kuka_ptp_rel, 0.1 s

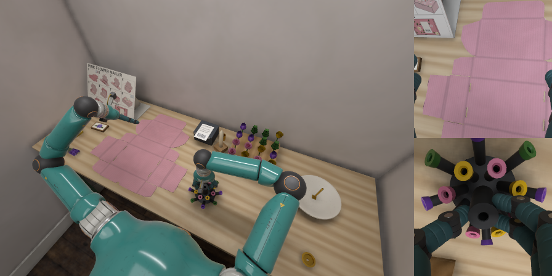R joints 131 44 -82 113 105 -83 -10, 391 11 86, 0 0 -100, -29 96 0, 19, tips 0 -20 145, 12 17 147, -12 16 146. L joints 32 98 44 114 -98 106 -63, 457 465 302, 60 23 -77, 8 -97 -23, 126, tips 0 75 145, 12 -74 147, -12 -74 147. Torso joints 369. Base. Camera 53 -178 898, 57 29 -76, 43 -90 -2

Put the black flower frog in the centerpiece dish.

R: PTP_REL {A1 0.80, A2 1.34, A3 1.18, A4 -0.42, A5 1.55, A6 -1.52, A7 -1.21}
R: GRIP(4.5)
R: SET_thumb({thumb_x 0.0, thumb_y 2.4, thumb_z -1.3})
R: SET_index({index_x 0.0, index_y -2.3, index_z -1.5})
R: SET_middle({middle_x 0.0, middle_y -1.6, middle_z -1.0})
L: PTP_REL {A1 0.00, A2 0.07, A3 -0.06, A4 0.00, A5 0.03, A6 -0.05, A7 0.05}
